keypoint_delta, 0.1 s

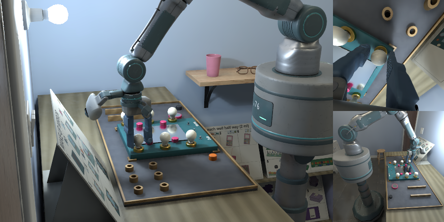R -103 600 1370, 0 100 0, -88 0 -47, 45. Base. Camera 663, 0 34 94, 100 -1 0

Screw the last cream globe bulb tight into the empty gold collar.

R507500493480501522520501477 B500500500
